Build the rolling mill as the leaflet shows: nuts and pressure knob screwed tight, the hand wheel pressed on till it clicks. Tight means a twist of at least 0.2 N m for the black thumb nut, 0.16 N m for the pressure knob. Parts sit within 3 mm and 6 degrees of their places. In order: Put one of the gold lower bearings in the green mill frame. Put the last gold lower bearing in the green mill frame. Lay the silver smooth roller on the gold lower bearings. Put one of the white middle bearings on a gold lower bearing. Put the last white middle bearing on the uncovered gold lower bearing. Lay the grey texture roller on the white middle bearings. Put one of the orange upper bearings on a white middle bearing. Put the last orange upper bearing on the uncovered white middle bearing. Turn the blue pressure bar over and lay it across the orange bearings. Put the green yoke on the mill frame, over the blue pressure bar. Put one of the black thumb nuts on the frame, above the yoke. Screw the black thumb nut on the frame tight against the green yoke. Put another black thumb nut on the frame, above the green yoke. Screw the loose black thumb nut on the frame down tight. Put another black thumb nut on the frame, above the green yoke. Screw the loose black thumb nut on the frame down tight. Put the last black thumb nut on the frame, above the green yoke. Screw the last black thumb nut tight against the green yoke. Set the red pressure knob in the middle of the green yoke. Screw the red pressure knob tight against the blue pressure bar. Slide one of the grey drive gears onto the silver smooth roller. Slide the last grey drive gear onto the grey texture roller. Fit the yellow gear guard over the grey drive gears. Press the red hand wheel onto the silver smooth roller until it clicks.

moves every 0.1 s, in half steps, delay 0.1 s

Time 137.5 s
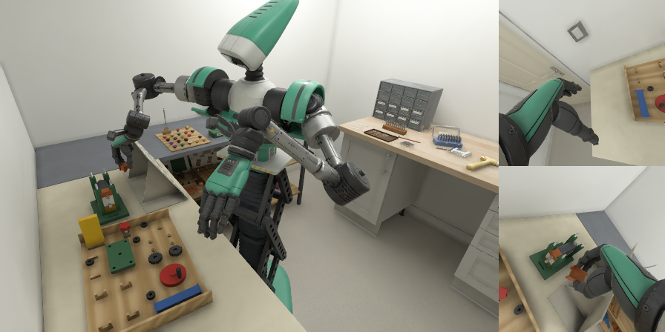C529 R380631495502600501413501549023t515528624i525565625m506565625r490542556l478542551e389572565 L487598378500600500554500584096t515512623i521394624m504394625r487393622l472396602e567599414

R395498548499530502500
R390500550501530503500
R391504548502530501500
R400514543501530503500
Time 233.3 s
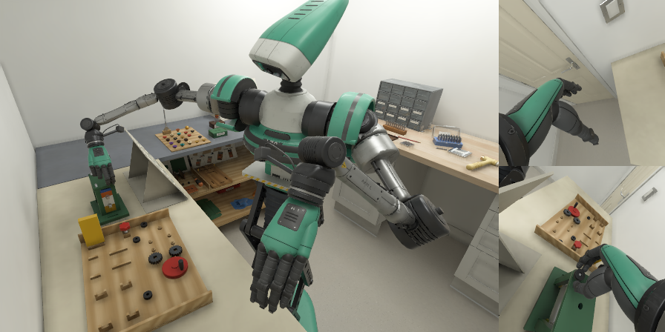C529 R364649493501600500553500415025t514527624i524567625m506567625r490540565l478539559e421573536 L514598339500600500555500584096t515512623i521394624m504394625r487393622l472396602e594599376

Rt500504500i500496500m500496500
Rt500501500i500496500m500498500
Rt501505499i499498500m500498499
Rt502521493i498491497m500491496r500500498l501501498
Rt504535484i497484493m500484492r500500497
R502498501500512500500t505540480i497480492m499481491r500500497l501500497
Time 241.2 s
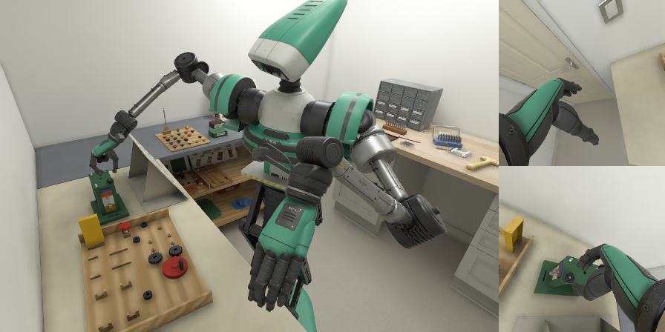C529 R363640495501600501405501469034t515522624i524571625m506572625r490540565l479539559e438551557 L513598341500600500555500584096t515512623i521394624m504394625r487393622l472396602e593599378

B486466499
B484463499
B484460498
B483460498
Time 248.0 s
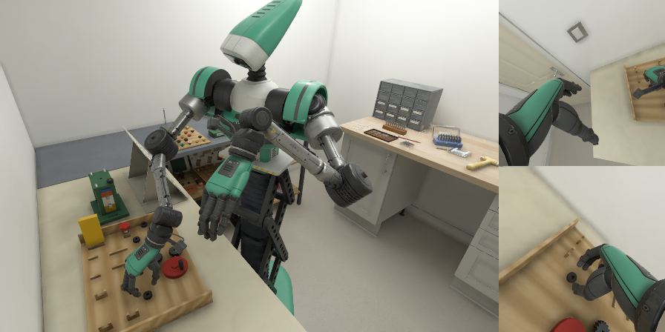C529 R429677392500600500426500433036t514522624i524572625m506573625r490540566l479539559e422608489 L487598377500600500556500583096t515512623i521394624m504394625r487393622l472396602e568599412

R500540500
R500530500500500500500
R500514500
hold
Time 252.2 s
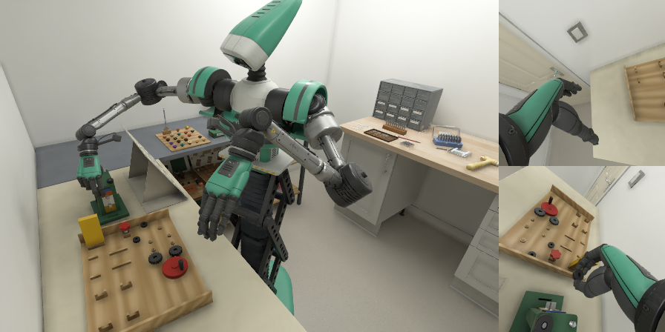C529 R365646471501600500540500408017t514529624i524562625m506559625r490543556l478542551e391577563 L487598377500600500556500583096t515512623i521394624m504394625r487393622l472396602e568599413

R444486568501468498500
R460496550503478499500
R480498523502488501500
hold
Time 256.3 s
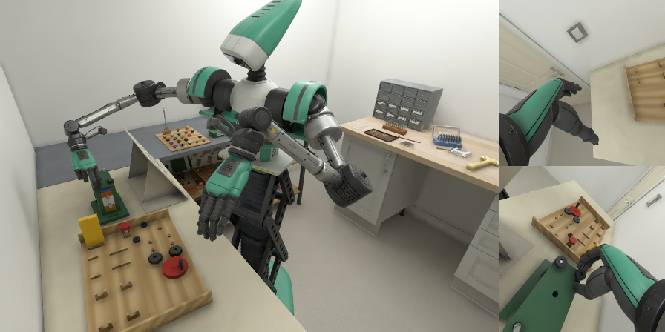C529 R354649486501600500571500429031t515523624i523569625m506569625r490541558l478540553e390580558 L487598377500600500556500583096t515512623i521394624m504394625r487393622l472396602e568599413

R500500500t500501500m500499501l500500502
Ri500499500r500501503
Rr500500502l500500502
Rr500500502
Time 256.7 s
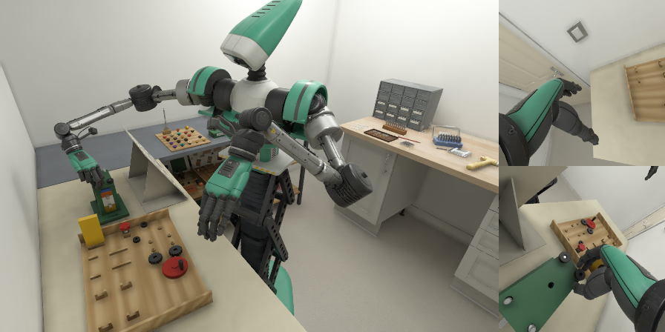C529 R353648486501600500584500445032t515524624i524570625m506571625r490540564l478540556e389581552 L487598377500600500556500583096t515512623i521394624m504394625r487393622l472396602e568598413

Rl500500502
R505500498500498500500
R516498499l501500501
R524498501
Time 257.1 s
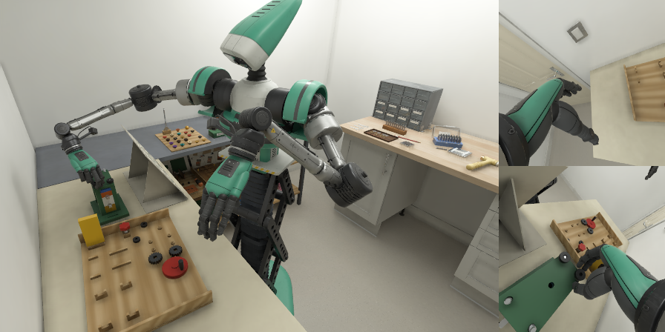C529 R354648486501600500584500445031t515524624i524570625m506570626r490540566l478540559e389581552 L487598377500600500555500583096t515512623i521394624m504394625r487393622l472396602e568598413

R526498502l501499501
R528498498
R529498492t502505499
R527498482t502508499
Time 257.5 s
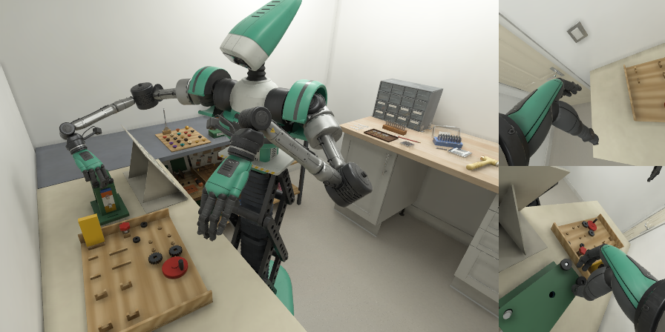C529 R358648486500600500584500445037t514518625i524570625m506570626r490540566l479539560e389580556 L487598377500600500556500583096t515512623i521394624m504394625r487393622l472396602e568598413

R519500474t500510499
R509500469500500500500t497511499
R495498469t494509499
R484498474t492505499
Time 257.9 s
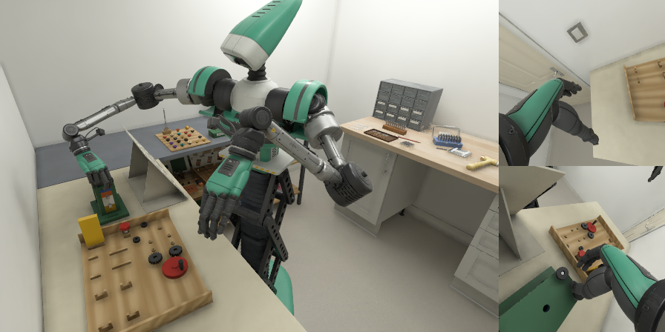C529 R362648483501600501584500445031t522524625i524570625m506570626r490540566l479539560e389581555 L487598377500600500556500583096t515512623i521394624m504394625r487393622l472396602e568598413

R474500485t492500499
R470502497t495496500
R471500508t497494501
R478500518t499491502
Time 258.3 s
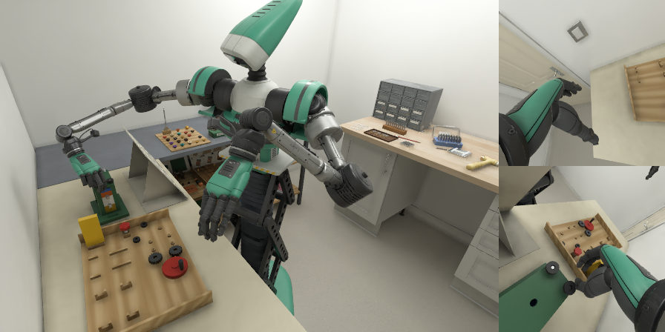C529 R358648479500600501584500445023t513533622i524570625m506570626r490540566l479539560e388582550 L487598377500600500555500583096t515512623i521394624m504394625r487393622l472396602e568598413

R486500524t501492502
R495500529t503492501
R507500528t505493501
R516500521t507496501
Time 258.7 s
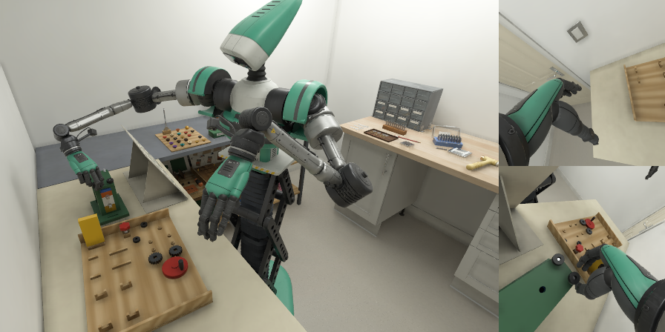C529 R355648483500600501584500446031t509524624i524570625m506570626r490540566l479539560e388582550 L487598377500600500555500583096t515512623i521394624m504394625r487393622l472396602e568598413

R523500511t505500500
R528500502t504502500
R528498493t502504500
R522498482t501505500
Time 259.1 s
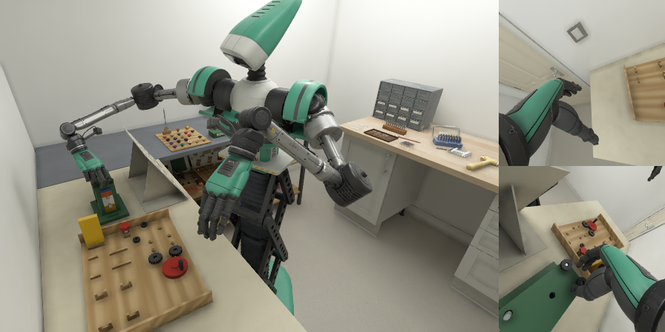C529 R359648486500600501584500445037t516518625i524570625m506570626r490540566l479539560e389581556 L487598377500600500556500583096t515512623i521394624m504394625r487393622l472396602e568598413

R514498476t499507499
R507498472t497508499
R496498471t495507499
R485498472t491507499e494500471
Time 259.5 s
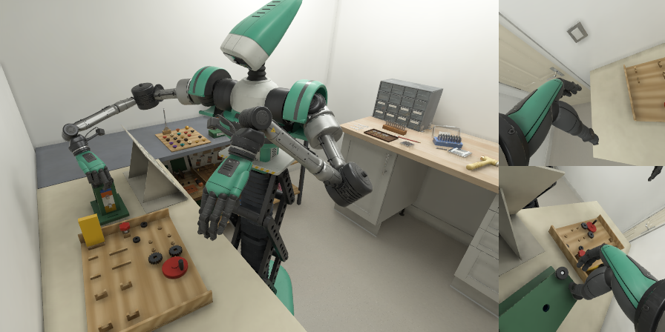C529 R362648483501600501583500445035t523520625i524570625m506570626r490540566l479539560e389581556 L487598377500600500556500583096t515512623i521394624m504394625r487393622l472396602e568598413

R475498479
R468502493t488498500
R469504509t492494501
R472504520t495492501
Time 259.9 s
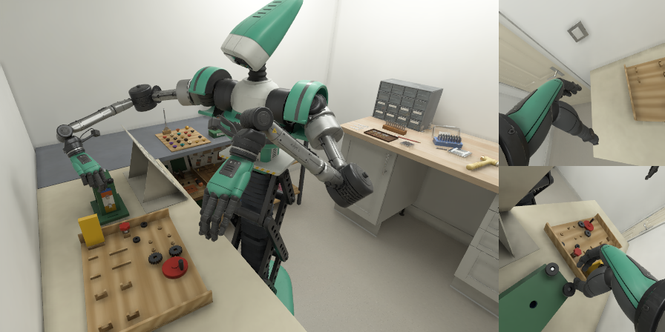C529 R359648479500600501584500445023t515532623i524570625m506570626r490540566l479539560e388581550 L488598377500600500555500583096t515512623i521394624m504394625r487393622l472396602e568599413

R482500527t499492501
R496498527t501494501
R507498526t504495501
R516498517t505498501
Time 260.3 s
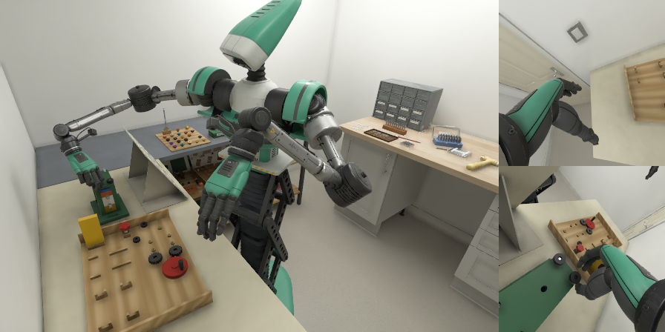C529 R355648484500600501584500445032t508523624i524570625m506570626r490540566l479539560e388581551 L487598377500600500556500583096t515512623i521394624m504394625r487393622l472396602e568599412

R522498511t505500500
R526500502t505502500
R529500492t504505499
R524498483t503507499
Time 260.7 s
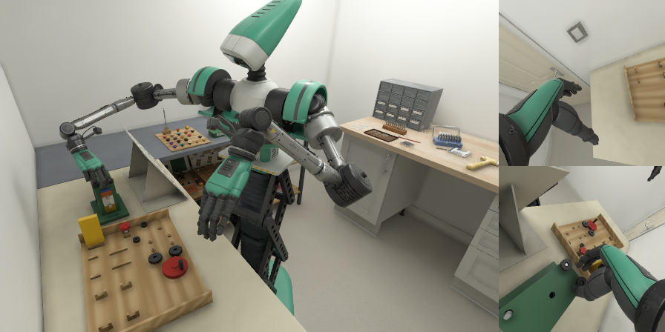C529 R358648486500600501584500445038t514517625i524570625m506570626r490540566l479539560e389580556 L487598377500600500556500583096t515512623i521394624m504394625r487393622l472396602e568599412

R517498475t501510499
R509498469t498510499
R497498470t495510499
R484498474t492507499
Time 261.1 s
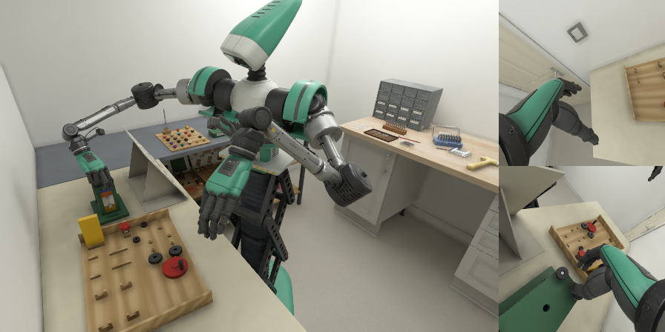C529 R362648483501600501584500445033t523522624i524570625m506570626r490540566l479539560e389580555 L487598378500600500556500583096t515512623i521394624m504394625r487393622l472396602e568599413

R473500482t490502499
R471502495t493497500
R471502508t495494501
R477500520t498492502
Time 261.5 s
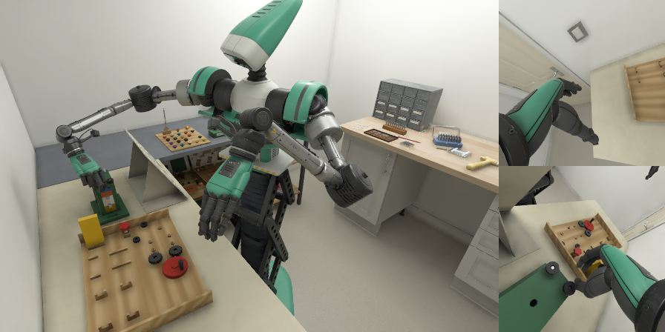C529 R358648479501600501584500445023t513532622i524570625m506570626r490540566l479539560e388582550 L487598377500600500555500583096t515512623i521394624m504394625r487393622l472396602e568599413

R485500526t500492502
R493500528t503492502
R505500527t506494501
R516500521t507496501
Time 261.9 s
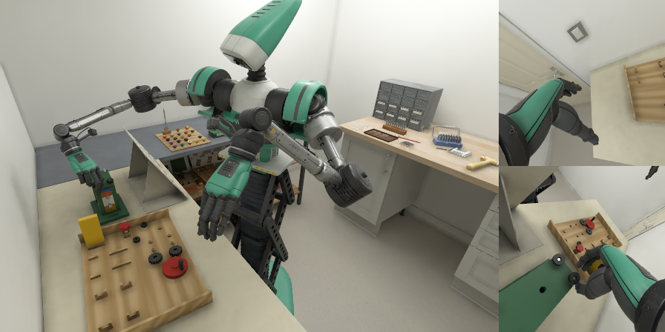C529 R355648483500600501584500446031t508524624i524570625m506570626r490540566l479539560e388582550 L487598377500600500555500583096t515512623i521394624m504394625r487393622l472396602e568599412

R523498511t505500500
R526498502t504502500
R529498492t503504499
R524500483t501505499
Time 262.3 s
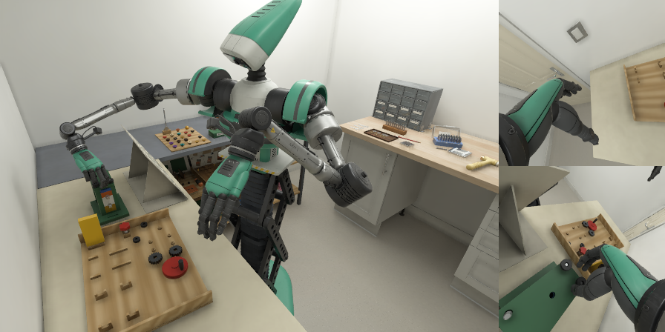C529 R359648486500600501584500445037t516518625i524570625m506570626r490540566l479539560e389580556 L487598377500600500556500583096t515512623i521394624m504394625r487393622l472396602e568599413

R516498477t499507499
R505498471t497508499
R494498471t495509499
R485498472t491507499
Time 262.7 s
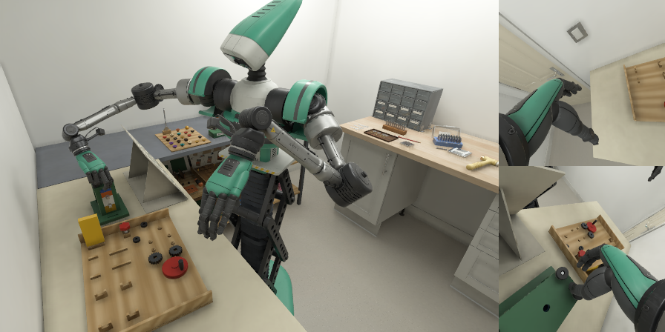C529 R362648483501600501584500445034t523521625i524570625m506570626r490540566l479539560e389581556 L487598377500600500556500583096t515512623i521394624m504394625r487393622l472396602e568599413

R474500481t489502500
R470502494t490497500
R470502507t494494501
R477500520t497493501
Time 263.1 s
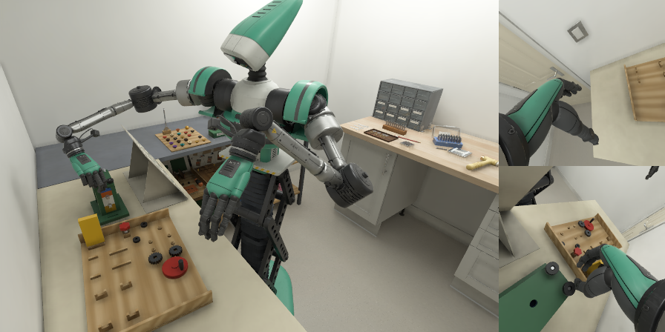C529 R358648479500600501584500445024t513531623i524570625m506570626r490540566l479539560e388582550 L487598377500600500555500583096t515512623i521394624m504394625r487393622l472396602e568599413

R485500526t500493501
R491500527t502495501
R491500527t505495501
R492500521t505498501
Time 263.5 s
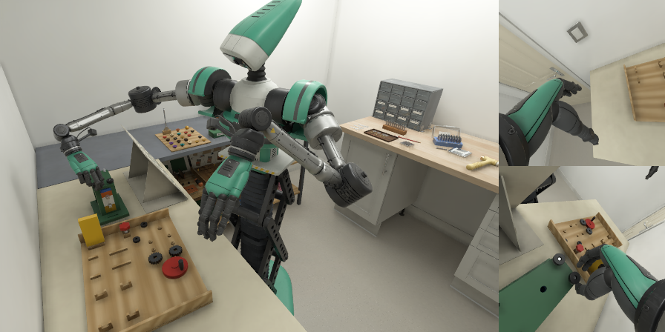C529 R354648483500600501584500445032t509523624i524570625m506570626r490540566l479539560e388582550 L487598377500600500556500583096t515512623i521394624m504394625r487393622l472396602e568599413

Rt504500500
R498500504t502502500
hold
hold
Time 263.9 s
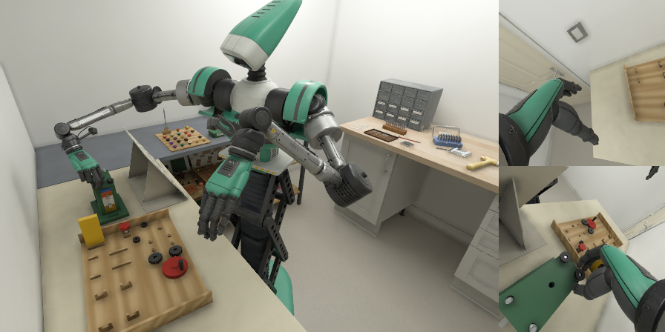C529 R353648486500600501584500445033t515523625i524570625m506570626r490540566l479539560e389582552 L487598377500600500556500583096t515512623i521394624m504394625r487393622l472396602e568599413

hold
R512498499
R521498497
R525498499
R527500500
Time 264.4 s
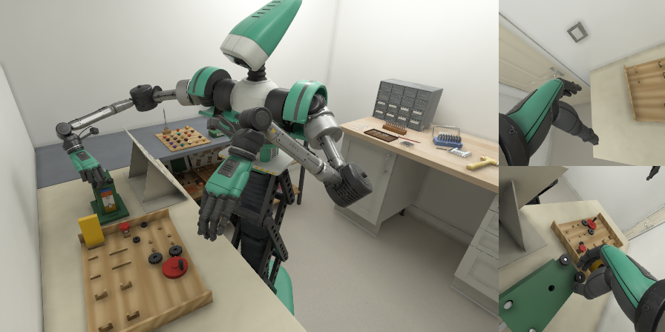C529 R355648486500600501584500445033t515523625i524570625m506570626r490540566l479539560e389582553 L487598377500600500556500583096t515512623i521394624m504394625r487393622l472396602e568599412

R528500493t501504499
R529498487t501506499e499490506
R522498477t500509499
R512498470t498510499
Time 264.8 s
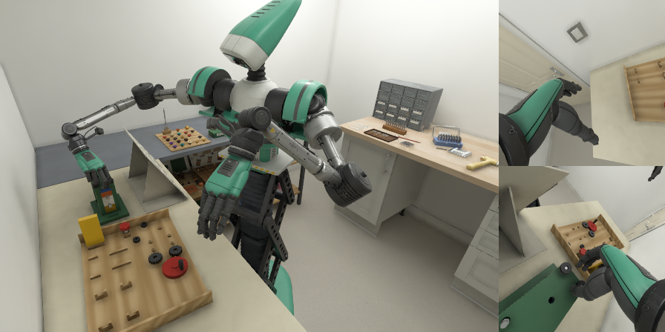C529 R360648486500600501584500445038t517517625i524570625m506570626r490540566l479539560e389580557 L487598377500600500556500583096t515512623i521394624m504394625r487393622l472396602e568599412

R501498467t495510499
R487498471t492507499
R477498480t490503499
R470502492t493498500
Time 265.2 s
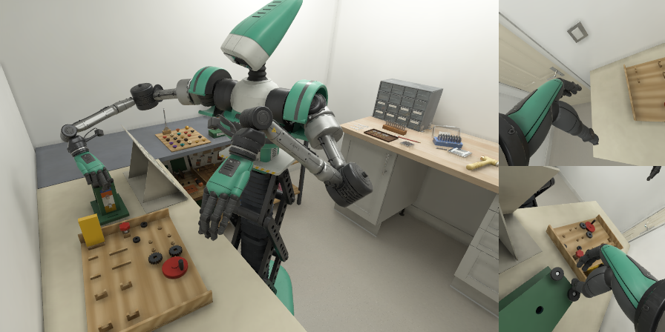C529 R362648480501600501584500445025t518530624i524570625m506570626r490540566l479539560e389581553 L487598377500600500555500583096t515512623i521394624m504394625r487393622l472396602e568599413

R473502505t496496500
R477500515t499494501
R482498523t502494501
R491498527t504494501
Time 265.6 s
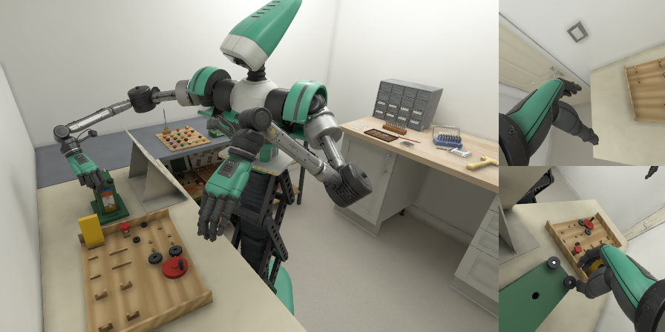C529 R356648480501600501584500445026t510529623i524570625m506570626r490540566l479539560e388582549 L487598377500600500555500583096t515512623i521394624m504394625r487393622l472396602e568599412

R503500526t506495501
R513500524t507496501
R521500517t508499501
R527500509t507502500
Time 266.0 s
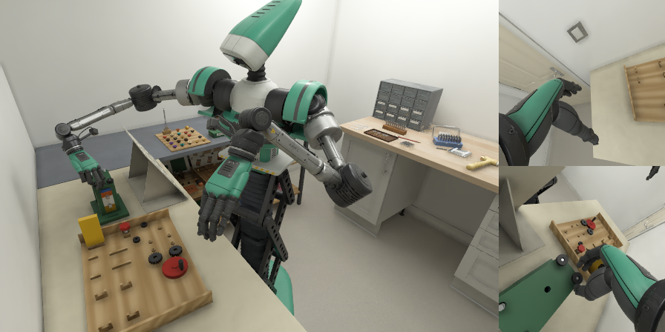C529 R355648485500600501584500446035t511520624i524570625m506570626r490540566l479539560e389581553 L487598377500600500556500583096t515512623i521394624m504394625r487393622l472396602e568599412

R529498496t504503500
R527498486t501504500
R518498477t499505499
R509500473t497505499
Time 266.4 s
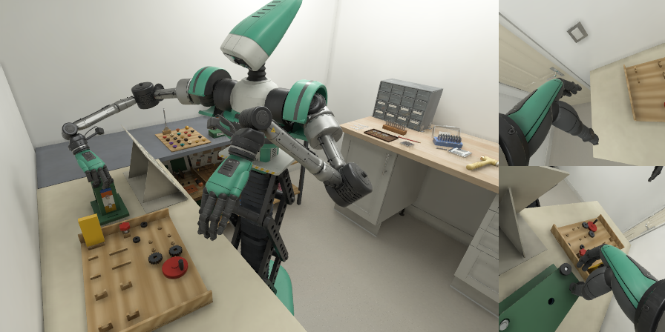C529 R361648485500600501584500445035t520520625i524570625m506570626r490540566l479539560e389580557 L487598377500600500556500583096t515512623i521394624m504394625r487393622l472396602e568599413

R498500472t496504499
R488498474t492504499
R478498481t490501500
R469502490t489497501
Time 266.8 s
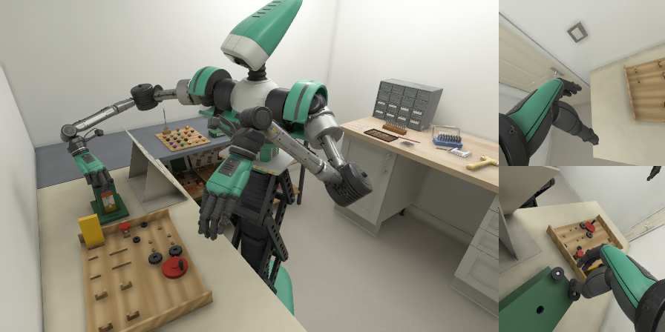C529 R362648481501600501584500445027t522529623i524570625m506570626r490540566l479539560e389581553 L487598377500600500556500583096t515512623i521394624m504394625r487393622l472396602e568599413

R467504504t491494501
R471502515t494491501
R481500524t498493501
R491500527t501494501
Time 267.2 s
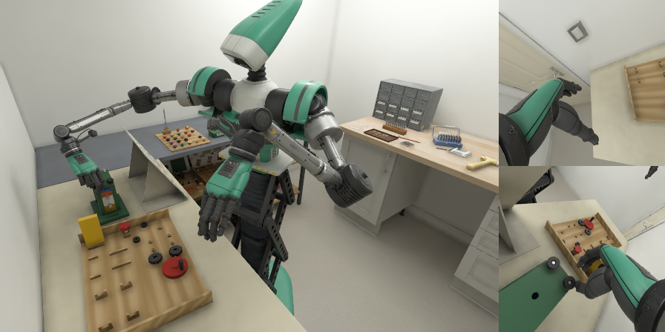C529 R356648480500600501584500445029t510527624i524570625m506570626r490540566l479539560e388582549 L487598377500600500555500583096t515512623i521394624m504394625r487393622l472396602e568599412

R493500528t503496501
R491498522t504499500
R494500513t504502500
hold
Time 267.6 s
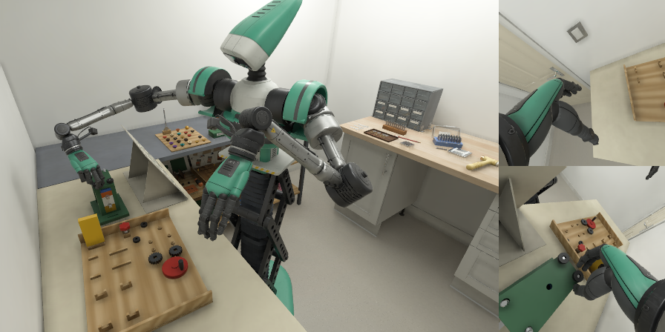C529 R354648486500600501584500445034t512521625i524570625m506570626r490540566l479539560e389582551 L487598377500600500556500583096t515512623i521394624m504394625r487393622l472396602e568599413

R499500502t502502500
hold
hold
hold
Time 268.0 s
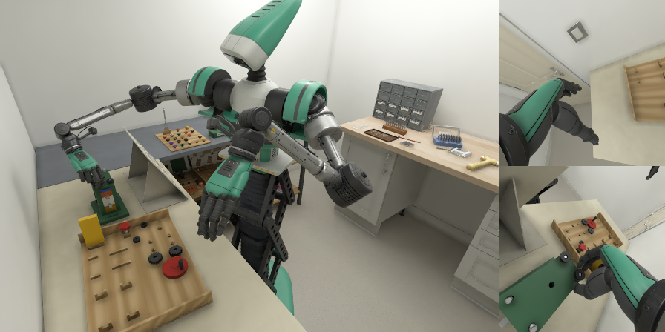C529 R353648486500600501584500445032t515523625i524570625m506570626r490540566l479539560e389582552 L487598377500600500556500583096t515512623i521394624m504394625r487393622l472396602e568599412

R498500499500462500500
R498502499500422500500e492510416
R500502496501404498500
R500500496501410498500
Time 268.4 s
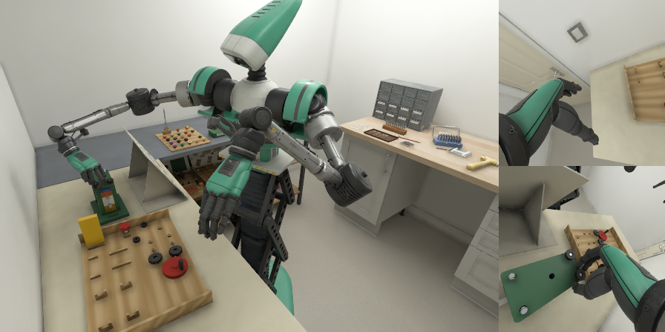C529 R353649486500600500597500478032t515523624i524570625m506570626r490540566l479539560e388583544 L487598377500600500555500583096t515512623i521394624m504394625r487393622l472396602e568599413

R501498498501442498500
hold
R501498503502494501500
hold
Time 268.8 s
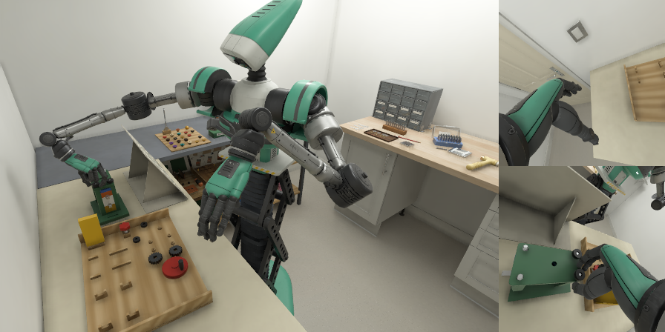C529 R353648486501600500599499512032t515523624i524570625m506570626r490540566l479539560e388584532 L487598377500600500556500583096t515512623i521394624m504394625r487393622l472396602e568598412

R500500500500500500500
Rt500503500i500497500m500497500
Rt500505500i500495500m500494500
Rt500505500i500495500
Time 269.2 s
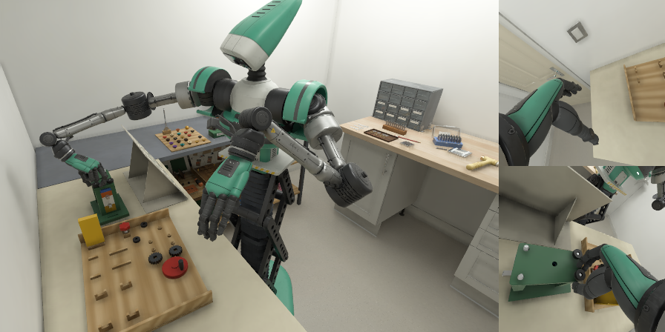C529 R353649486501600501599499512029t515525624i524568625m506569626r490540566l479539560e388584532 L487598377500600500556500583096t515512623i521394624m504394625r487393622l472396602e568599413

Rt500505500i500495500m500494500
Rt500505500i500495500m500499500
Rt500500499i500499500m500498499
Rt501514496i499494498m500492497r500500499l500500499
Rt503526490i498487495m499486494r500500497l500500497
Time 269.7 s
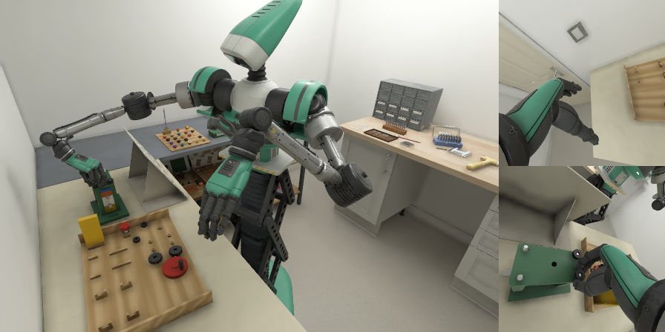C529 R353648486501600501599499512021t515529624i524564626m506565626r490540566l479539560e388584532 L487598377500600500556500583096t515512623i521394624m504394625r487393622l472396602e568598413

Rm499486494l501500497
Rt503525491i497487496m499486494r500500497
R500498500500506500500r500500497l501501497
R500498500500536500500
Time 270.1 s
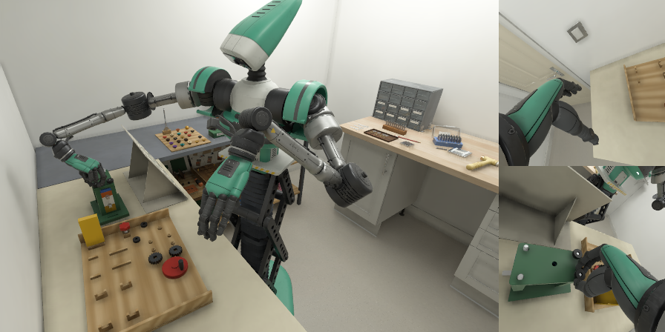C529 R353649486501600501599499512017t515531624i524563625m506563625r490540563l480539557e388584532 L487598377500600500556500583096t515512623i521394624m504394625r487393622l472396602e568599413

R500500500499570502500r500500497l500500498
R499500502499588502500r500500497l500500498e496490585
R501500503500592500500t502528488i498485494m500485493l500500498
R500500500500592500500t503531486i498483493m500483492r500501497l500501498
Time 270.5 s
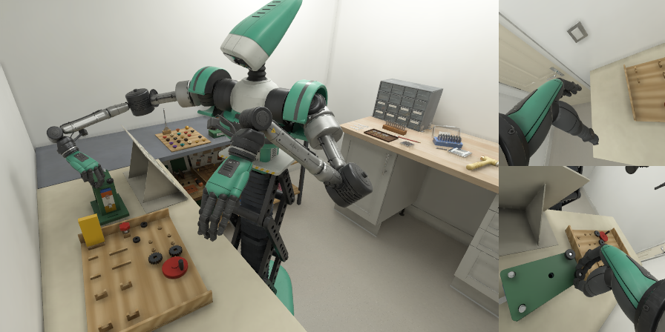C529 R353649486500600501593500463017t516531624i524563625m506563625r491540559l479540553e388583543 L487598377500600500556500583096t515512623i521394624m504394625r487393622l472396602e568599413

R500500500499592502500t503535484i497482493m499482491
R502498501499592502500l500501499
R502498501499586502500r499501499l500501499
R500498500497556501500
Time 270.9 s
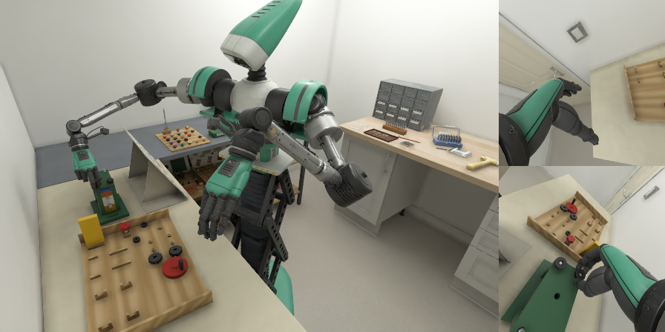C529 R354649486501600502551501414016t515532624i523563625m504562625r491541557l479541552e391579562 L487598377500600500556500583096t515512623i521394624m504394625r487393622l472396602e568599413

hold
R498498499498504499500t503531486i498483494m502484493r500502499
Rt501524491i499487496m502488495l500501499
R500498500500506500500t502529487i498484494m501485493
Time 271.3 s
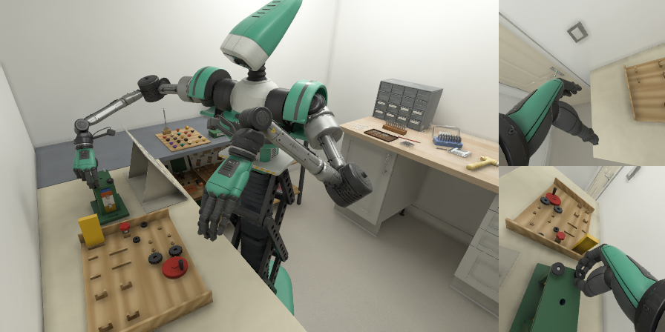C529 R354649486501600500536500407016t516532624i524563625m505563625r490543556l478541551e393576568 L487598377500600500556500583096t515512623i521394624m504394625r487393622l472396602e568599413

R500500500502538501500t500524490i498487495m500487494
R502500501502572501500
R502500501501582503500m499488495
R501500503499576502500t501527489m499487494l500500501
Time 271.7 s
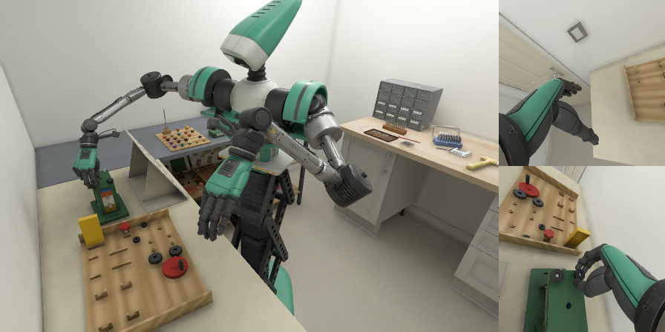C529 R354649486501600501502501400017t515531624i525562625m507563625r490543556l478542550e395573573 L487598377500600500556500583096t515512623i521394624m504394625r487393622l472396602e568599413

R499500502499570502500t503531487i497485495m499484493
R500500500500568500500t504534484i496483493m500482491
R500500500500566500500
R500498500499556502500
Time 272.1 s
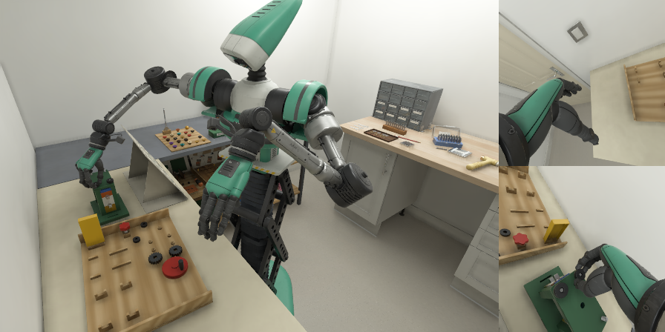C529 R354649486501600501454501411016t514531624i524562625m507563625r490543556l478542551e398568578 L487598377500600500555500583096t515512623i521394624m504394625r487393622l472396602e568599413

R500498500499534502500t504535484
hold
Rt504534485i498483494m497483492
Rt503526490i498487496m498486494l501500499
